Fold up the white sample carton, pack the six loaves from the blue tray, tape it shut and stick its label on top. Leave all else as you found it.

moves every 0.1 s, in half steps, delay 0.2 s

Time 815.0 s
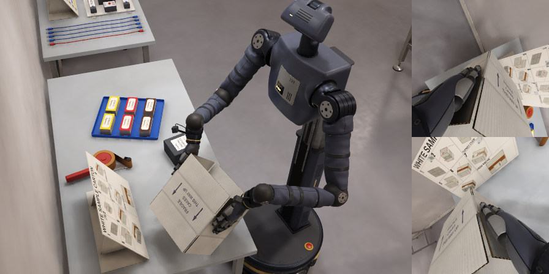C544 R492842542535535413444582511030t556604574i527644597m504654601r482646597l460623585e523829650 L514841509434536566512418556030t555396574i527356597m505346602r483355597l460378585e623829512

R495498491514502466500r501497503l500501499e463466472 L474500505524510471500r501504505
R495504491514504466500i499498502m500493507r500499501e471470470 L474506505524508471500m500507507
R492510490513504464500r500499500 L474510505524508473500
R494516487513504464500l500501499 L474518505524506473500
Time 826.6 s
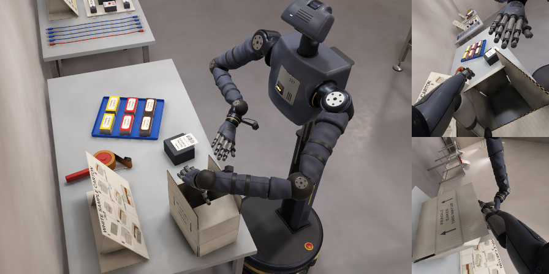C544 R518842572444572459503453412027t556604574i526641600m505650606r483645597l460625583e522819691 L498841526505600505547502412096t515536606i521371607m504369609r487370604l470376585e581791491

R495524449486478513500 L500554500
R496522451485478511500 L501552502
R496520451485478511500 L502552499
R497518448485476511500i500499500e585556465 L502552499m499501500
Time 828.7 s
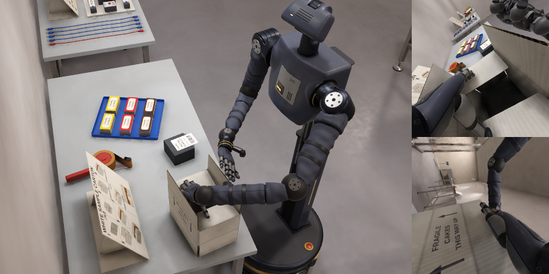C544 R518852548450546426542439433026t556604574i526639602m505650606r483645597l460625583e557840673 L497863526505600505547502412096t515537606i521371607m504369607r487370604l470376585e580800497

R458504483i500499500 Lt500499501
R451512481499500498500i500503496
R455526486501502491500m500503496
R466540493503506484500i499503495
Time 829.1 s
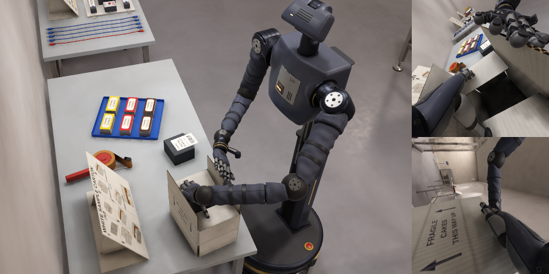C544 R511852545451546426542438433027t556604574i527640601m505651605r483645597l460625583e554840670 L497863526504600505547502412096t515537605i521371607m503370608r487370604l470376585e580800497

R481552500507512477500i499502497m500501498 Lt501499502
R496556506509514470500i499501497m502499500
R508548506510514467500m504496503e448486528 Lt502499501m501504502
R516534503510514467500i500501497m504496504e387464541 Lt502499501m501504502
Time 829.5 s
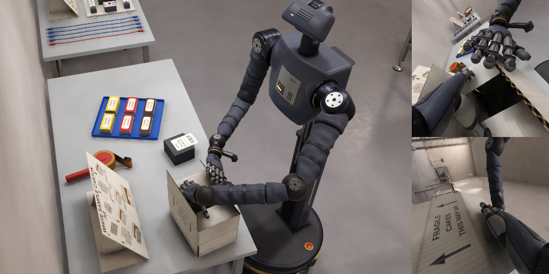C544 R507859543454553429531434431031t556604574i526643597m500657598r483645597l460625583e553840665 L497862526504600505547502412096t514536606i521371607m503371609r487370604l470376585e580800497

R520530508514516466500i500502496m505495504l500499501e353442535 Lt502499501
R522532514516520461500i501502496m506494504e370440517 Lt502499501
R524534515521522457500i500499500m505496503e411454499 Lm500503502
R532526512522526454500i501502496m504495504e445470487
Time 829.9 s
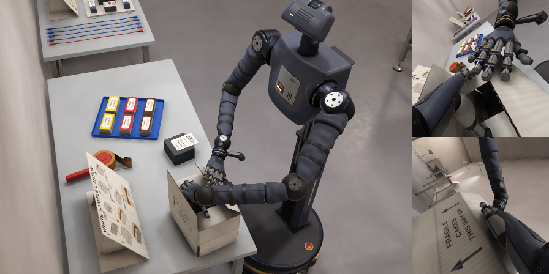C544 R511864544462567436506433426031t556604574i526643598m503657598r482646596l460625583e536834671 L497863526505600505547502412096t515536606i521371607m505371609r487370604l470376585e580800497

R535518511524528452500i501502498m501496504l501498502e463480479 Lm499502501
R537512511526530451500l501497503e476488472 Lt499499501m498502501
R536508507528530450500i500502497m499497504r502497504l501496504
R533502504530530452500i500502497m498498504 Lm498501501
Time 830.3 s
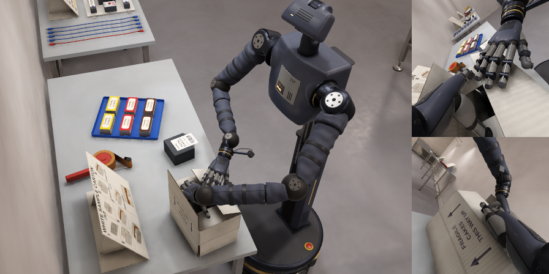C544 R516867547474583450476445420029t556604574i527642599m508654599r481648594l460625582e522827669 L497863526505600505547502412096t517536606i521371607m506371609r487370604l470376585e580800497

R532500502533528455500i500501499r500496505 Lt499499501m498501501
R526500502529522462500i500499501m497497504r500495506
R520502502522516471500m496496505r500494507l500499502
R511504502515510482500i500499501r500494507l500499502 Lm497501501
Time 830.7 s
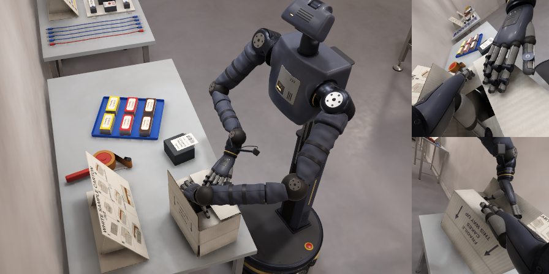C544 R524867548495596471445473421031t556604574i527645595m507655599r483648594l460622585e520827660 L497863526505600505547502412096t516536606i521371607m505371609r487370604l470376585e580800497

Rm496495506r499494508l500498503 Lt498499501
Rm496496505r499493509l500499501
Rm496495506r499493508 Lm498500500
Rm496495506 L499506498
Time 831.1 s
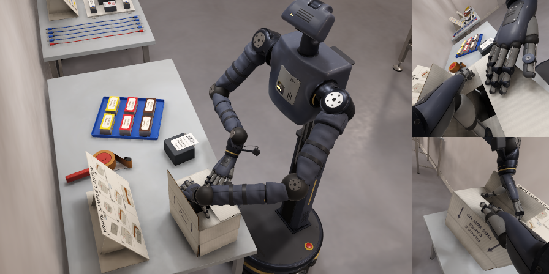C544 R527865548505598479437487424031t556604574i527644597m506655599r483648595l460622587e520827655 L497863526505600505547502412096t516536606i521371607m504370609r487370604l470376585e580800497

R502516506504502494500m496495506r500493508l500501499 L499492496
Rm496494507 L496474495t499499500
Rr500493508 L494448496
R503520508r499494506l500501499 L492430494e497464480
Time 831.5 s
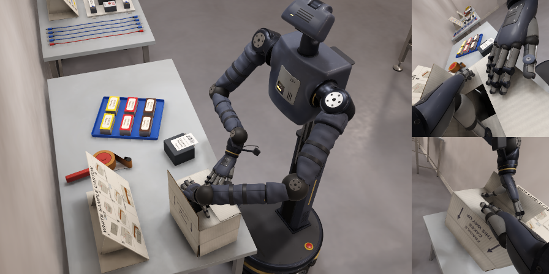C544 R526865548504598478437486424030t556604574i527644597m505654601r483646597l460622586e520827655 L497861526505600505547502412096t515536607i521371607m503370608r487370604l470376585e580800497

Rm496494506r500493507 L489418493499500503500t500501500m501499500
Rr499494506 L489418493496500508500m502499500
Rm496494506r499493507 L486422490494502513500
Rr499493506 L480430486493502515500
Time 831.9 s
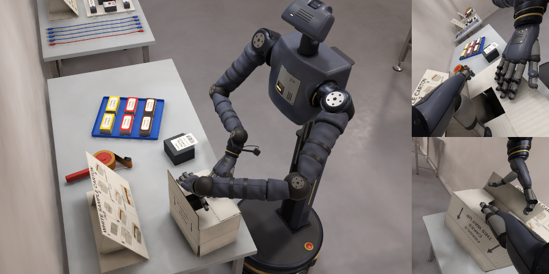C544 R526865547503597478437485424030t556604574i527644597m505654602r483645597l460623585e520827656 L496846525504600504547502412096t514536607i521371607m503370608r487370604l470376585e580793493

Rr499495504 L461450477493500515500
Rr499496502 L444472471492500513500
Rr499497501 L434488468493500511500
Rr499497501 L434494468495500510500
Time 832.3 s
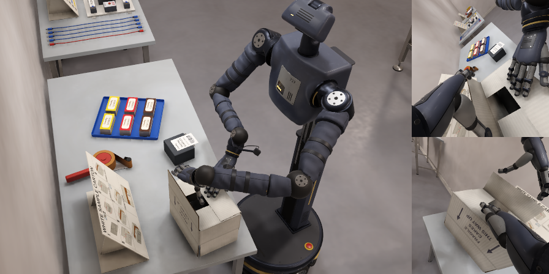C544 R527865547503597478437484424030t556604574i527644597m505653602r482645598l460623585e520827656 L489833521493600498546502411096t514536607i521371607m504369608r487370604l470376585e580788490

Rr499496502 L452514476496500508500
Rm496493508 L474534486498500505500
Rr500496504 L494546496e498512507
Rm496492509r500496505 L508544504
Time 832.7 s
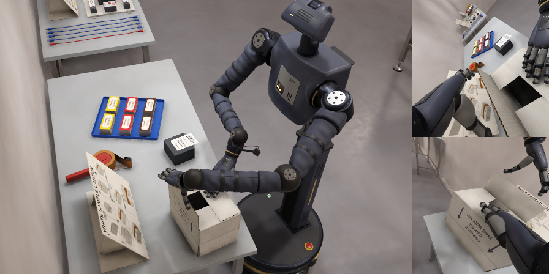C544 R527865548504597478437485424031t556604574i527644597m505655600r482646594l460623585e521827656 L478834515487599495546502411096t514536607i521371607m504369608r487370604l470376585e571786496

Rm496491510 L523534513499500498500
Rm496490511r500495506 L536522519501500496500
Rr500495506 L542518519504500492500
Rr500495507 L543524521505502490500i502500501
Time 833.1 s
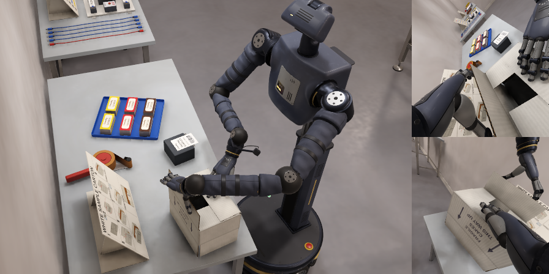C544 R527865548504597478437485424031t556604574i527644597m505655600r482646594l460623585e520828656 L481842516487599495546501411096t514536607i520370606m504369608r487370604l470376585e572789496

Rr500495507 L541532522505502490500i504501502
L539540521504502488500
Rm495491509r500494507 L534548518504502486500i505503504
L531552517504502486500i506504504
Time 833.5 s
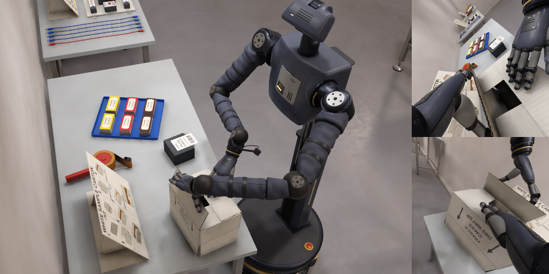C544 R527865548503597478437485424030t556604574i527644597m505654601r482645596l460623585e521828656 L489846521492600499547503412096t514536607i517368604m504369608r487370604l470376585e579792493

Rr500494507 L526556514504502486500t501500500i506505505
L522558509504502488500i505506505
Rm495491509 L515550506505502490500i504506504
L510540503504502492500t502499500
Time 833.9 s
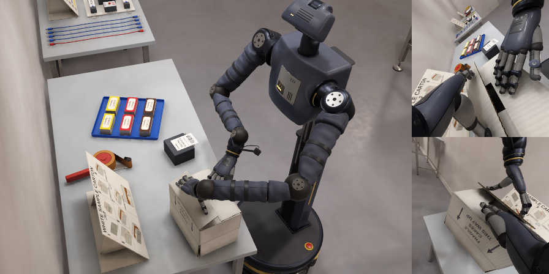C544 R527865548503597477437484424030t556604574i527644597m505654602r482645597l460623585e521828656 L495854524500600502547502412096t514537606i521368606m504369608r487370604l470376585e581796494

L504526501502500495500i501503501
Lt504499500i498500499
Rm495491508 Li498499499m501502501
Lt505499501i497498498
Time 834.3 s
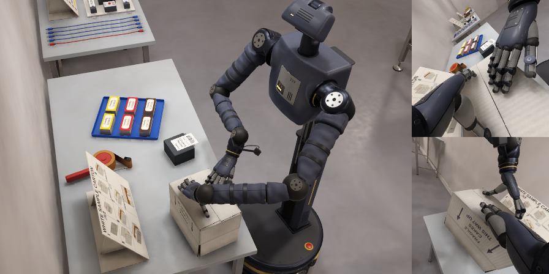C544 R527865548503597477437484424030t556604574i527644597m505653602r482645597l460623585e521828656 L497860525504600505546502411096t513537605i525373609m504368607r487370604l470376585e580799496

R499518504 L502512499i498498498
R503506508511502494500e490494491 L499500498t505499502e499492496
R508488512513500500500m495491509e487492487 L499482496t505498502i499499500m501502502e497484492
R513460514513500508500m496493508e488490483 L493452492t504498502m500503502e499476485
R516436516510500518500m498495505e488490479 L494426489e498468482
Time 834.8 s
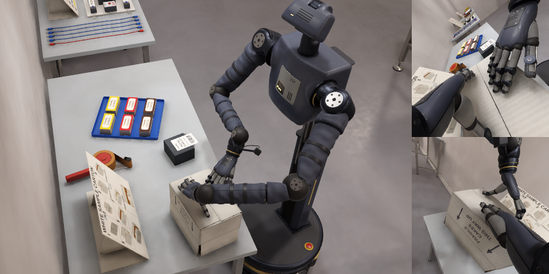C544 R527865548503597478437484424029t556604574i527644597m504653602r482645598l460623585e520827656 L498860525505600505546502411096t514537605i521371607m504369607r487370604l470376585e580798496

R500428513500500523500m499496504r500502498e486488490 L498406482m499500500e503460478
R477434508488500525500m500496503r500505495e482486508 L504400473t499500500i501500500e506456475
R449446507481500524500m503505495r500505495 L507406470500496500500t497501499
R432456511477500520500m504508492 L507418470500490500500
